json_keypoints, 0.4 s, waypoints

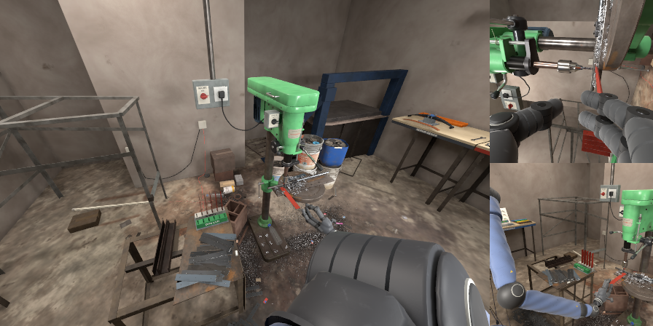R 421 -921 234, 96 -20 18, 18 -4 -98, 22, tips 0 -23 176, 15 22 178, -15 21 178. Base. Head -45 32. Camera 113 -73 1084, 60 -60 -53, -71 -71 0
{"arm": {"points": [306.0, -896.2, 211.6, 417.6, -919.9, 254.2, 425.1, -921.6, 213.4], "thumb": [0.0, -22.6, 176.3], "index": [15.2, 21.6, 177.7], "middle": [-15.2, 21.2, 178.2]}, "base": [0.0, 0.0, 0.000], "head": [-0.786, 0.558]}

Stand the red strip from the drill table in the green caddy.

{"arm": {"points": [322.5, -884.0, 170.4, 434.8, -906.5, 211.9, 441.8, -908.1, 171.1], "thumb": [0.0, -23.1, 176.1], "index": [15.2, 21.9, 177.8], "middle": [-15.2, 21.6, 178.0]}, "head": [-0.784, 0.557]}
